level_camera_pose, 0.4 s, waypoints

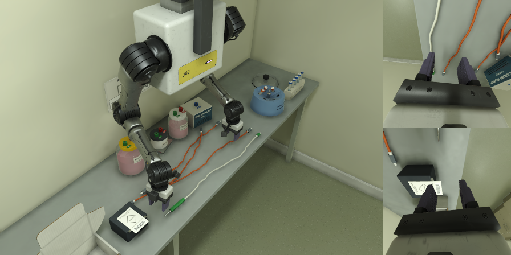R -125 1120 890, -7 100 -6, 87 3 -48, 50. L 214 1148 1358, 3 100 9, -77 -4 64, 50. Base. Camera 2086, 0 63 78, 100 -1 0
R469780472493600494587503452050 L553787589503600509423496564050 B500500500

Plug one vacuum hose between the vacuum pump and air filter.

R447794495491599494566502425050 L530798616502599511403499526050
